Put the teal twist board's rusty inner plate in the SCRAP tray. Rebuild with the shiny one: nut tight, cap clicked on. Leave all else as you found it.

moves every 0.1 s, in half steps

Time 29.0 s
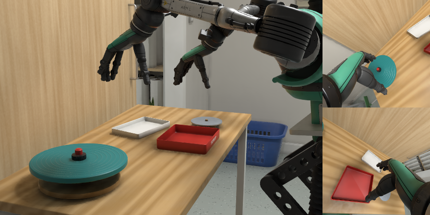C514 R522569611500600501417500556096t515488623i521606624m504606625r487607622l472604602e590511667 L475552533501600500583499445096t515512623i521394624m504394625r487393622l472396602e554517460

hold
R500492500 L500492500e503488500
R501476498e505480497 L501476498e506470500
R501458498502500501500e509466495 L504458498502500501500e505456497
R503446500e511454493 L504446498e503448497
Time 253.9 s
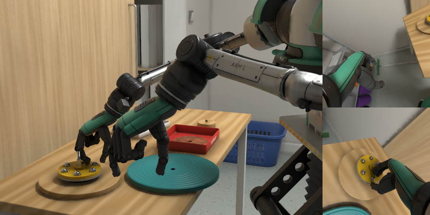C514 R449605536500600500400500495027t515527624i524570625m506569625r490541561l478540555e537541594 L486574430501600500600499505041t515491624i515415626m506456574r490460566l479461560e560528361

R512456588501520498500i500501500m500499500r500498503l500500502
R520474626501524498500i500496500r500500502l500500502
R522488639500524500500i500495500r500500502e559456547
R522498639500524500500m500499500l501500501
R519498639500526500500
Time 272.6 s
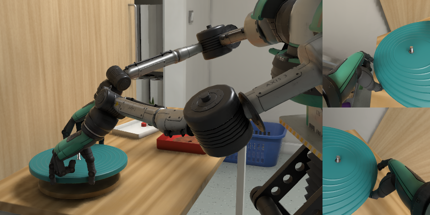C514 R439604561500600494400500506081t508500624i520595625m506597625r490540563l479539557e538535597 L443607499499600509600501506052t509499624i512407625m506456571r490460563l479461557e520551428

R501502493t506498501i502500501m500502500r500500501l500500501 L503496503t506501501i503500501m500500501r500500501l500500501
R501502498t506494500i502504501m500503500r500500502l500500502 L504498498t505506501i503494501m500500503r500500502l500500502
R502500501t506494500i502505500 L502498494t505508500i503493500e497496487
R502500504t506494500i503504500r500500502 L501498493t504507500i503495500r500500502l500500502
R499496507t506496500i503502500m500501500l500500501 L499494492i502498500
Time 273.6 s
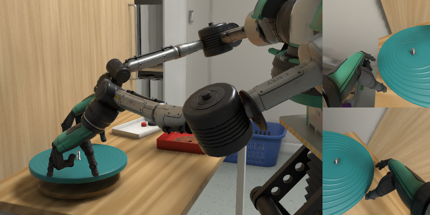C514 R439600562500600493400501504093t517492624i524600625m506600625r490540566l478539560e539534599 L443602497499599510600501504064t516507624i516400625m506456574r490460566l479461560e519549424

R500500500t498501500
R502496501t499504500i500497500m500497500 L500494500
R503476505500504500500t499509500i500491500m500491500 L501476498
R510458519500508500500t499512500i500488500m500488500 L506454492
R529456558502512501500t499512500i500488500m500488500 L523436467497500500500
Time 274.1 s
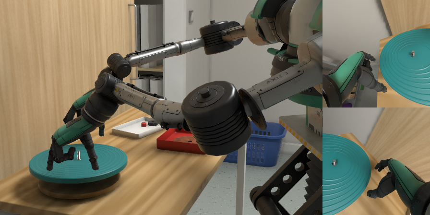C514 R440595565500600493400501508071t515504624i524589625m506590625r490540566l478539560e540532600 L444596496499599510600501504064t516507624i516400625m506456574r490460566l479461560e519548423

R550468596503516500500t500512500i500488500m500488500 L540428437496500499500e505478423
R563482621501518498500t500507500i500494500m500492500 L555440413496500499500e515482401
R565492625501518498500t501509500i500496500r500500499l501500499 L564458399496500499500e529488391
R565500625501518498500t500499500i500498500r500501500l501500500 L567472392494500498500
R562498625503518497500t500503500i500496500m500497500 L567472392494500498500
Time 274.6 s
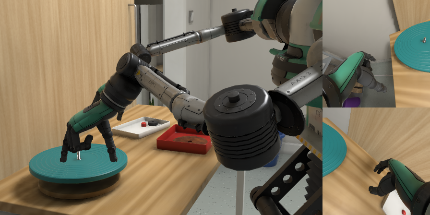C514 R455592595500600495403501524051t515514625i524580625m506580625r490540566l479539559e558523610 L459584473498600506600502505064t516507624i516400625m506456574r490460566l479461560e524544399

R562498625504518498500t500511499i499494500m500493499r500500499l500500499 L567472392
R564498626503520500500t500501500i500498500m500498500r500499500l500499500 L567474392494500498500
R566498626503520500500t500506499i500496499m500496499 L567474392e571466406
R566498626501518498500t500496500i500501500m500501501r500500501l500500501 L569472393494500498500
R563500624501518498500 L569472393494500498500
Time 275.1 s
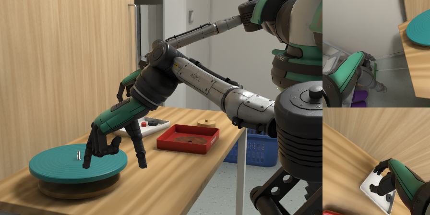C514 R471591628500600497408501539041t515519624i523575625m506575625r490540566l479539560e573515613 L476577446498600502600502505064t516507624i516400625m506456574r490460566l479461560e542538374

R562500625501518498500 L566476396
R562500625504518498500m500501500 L552480416497500497500
R563506624504520498500 L536486441497500497500
R555538609503520500500 L517492470
R542568587503518500500 L506498490
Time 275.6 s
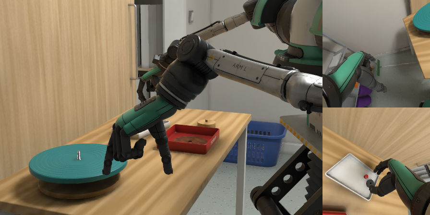C514 R486596658500600499416500554045t515517624i523576625m506577626r490540566l479539560e577512613 L486573430499600500600501505064t516507624i516400625m506456574r490460566l479461560e561529361

R526576550503514500500
R510562519503510500500
R502538501
R500520497501502498500
hold
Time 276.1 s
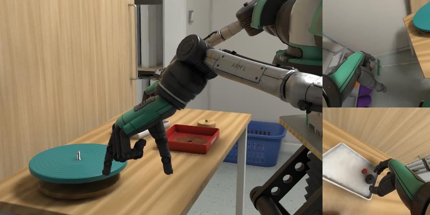C514 R488607662501600500419500559045t515517624i523576625m506577626r490540566l479539560e572517613 L486573430500600500600500505064t516507624i516400625m506456574r490460566l479461560e561529361

hold
hold
hold
R494518500
R490536502
R490546502
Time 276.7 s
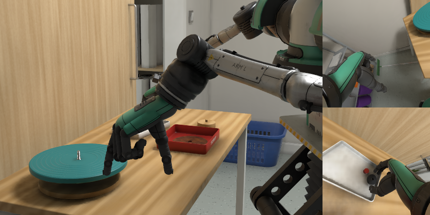C514 R487612663501600500419501559045t515517624i523576625m506577626r490540566l479539560e570520612 L486573430500600500600500505064t516507624i516400625m506456574r490460566l479461560e561529361

R495538503
R500526500
R503512500
R503504500
hold
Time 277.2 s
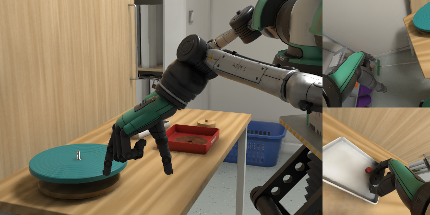C514 R487616663500600500419500559045t515517624i523577625m506577625r490540566l479539560e567523612 L486573430500600500600500505064t516507624i516400625m506456574r490460566l479461560e561529361

hold
R500502500t500503500i500497500m500497500
Rt500509500i500492500m500492500
Rt500512500i500488500m500488500
Rt500503500i500498500m500498500r500500499l500500499
Rt500507498i500499499m500497498r500500498l500500498
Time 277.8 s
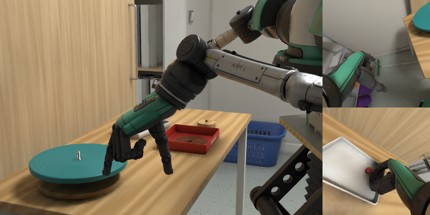C514 R486616663500600500419500559032t515523625i524569626m506570626r490540566l479539560e567523612 L486573430500600500600500505064t516507624i516400625m506456574r490460566l479461560e561529361

R501500498t501513496i499498498m500495497r500500497l501500497
R500494500t501513497r500500497
R500486500i499495500m500492498r500500497l501501497
R500466500500492500500t500511498i500494500m500491498r500500497
R500444500500482500500t500507499i500497500m500493499r500500497l500500498
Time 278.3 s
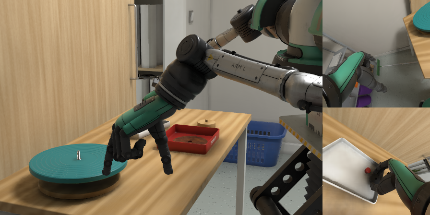C514 R487614663501600500418500558030t516525624i523569625m507571625r490540561l479540555e568521612 L486573430500600500600500505064t516507624i516400625m506456574r490460566l479461560e561529361

R497410497499468502500t500508498i500497499r500500497l500500498
R493384489497458500500l500500498
R484388457497452500500t500511498m499493498r500501498l500501498
R472414422497450500500t501512497i499496499m499493497r500501498l500501498
R462452390498448499500t501513497m500492497
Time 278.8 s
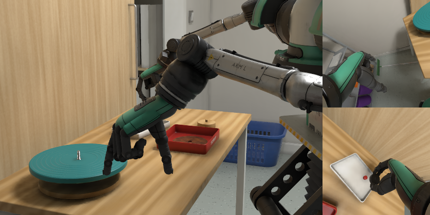C514 R484590655500600501403500526030t515525624i524569625m506570625r491541558l479541552e576512613 L486573430500600500600500505064t516507624i516400625m506456574r490460566l479461560e561529361

R455482376498448499500t501514497i499495499m500491497r499501499l500501499
R453498369497450500500i500495499
R453502369497452500500r499501499
R455500371497450500500
R455500371497450500500t501511498i499496500m500492498r500502499
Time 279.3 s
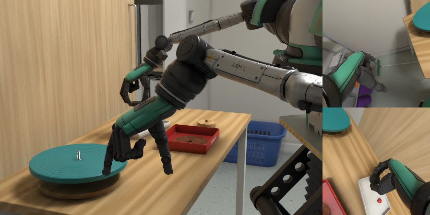C514 R473588623501600501402501482029t515525624i524568625m506570625r490542556l478542551e574514613 L486573430500600500600500505064t516507624i516400625m506456574r490460566l479461560e561529361

R453498369497450500500t500510498i499497500m500493498
R455500371498452499500t500509498
R455500371500452500500
R453500372500450500500i500497499
R453500372497450500500e426536477
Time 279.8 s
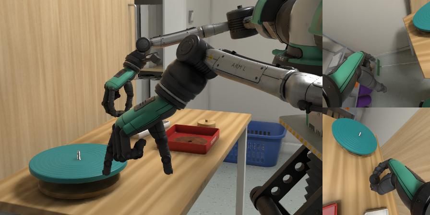C514 R461588590501600501418501442030t515524624i523569625m506570625r490543556l478542551e561522610 L486573430500600500600500505064t516507624i516400625m506456574r490460566l479461560e561529361

R455500371497452500500
R455500371499452502500
R455500371500452500500
R453498372500450500500
R455500371498450499500t501512497i499496499
